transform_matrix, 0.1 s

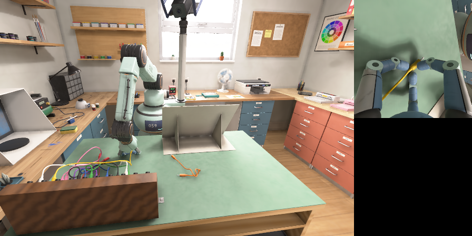R 357 -138 827, -56 -1 -83, -45 85 29, 19, tips 0 -18 132, 15 9 133, -15 9 132. Base. Camera 1140 12 1339, -92 13 -38, 13 99 1
matrix: -0.699 -0.448 -0.558 0.357 -0.532 0.847 -0.013 -0.138 0.478 0.287 -0.830 0.827; gripper: 0.019; thumb: 0.000 -0.018 0.132; index: 0.015 0.009 0.133; middle: -0.015 0.009 0.132
base: 0.000 0.000 0.000

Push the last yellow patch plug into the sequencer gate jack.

matrix: -0.700 -0.448 -0.556 0.357 -0.532 0.846 -0.012 -0.138 0.476 0.287 -0.831 0.824; gripper: 0.020; thumb: 0.000 -0.018 0.133; middle: -0.016 0.009 0.133
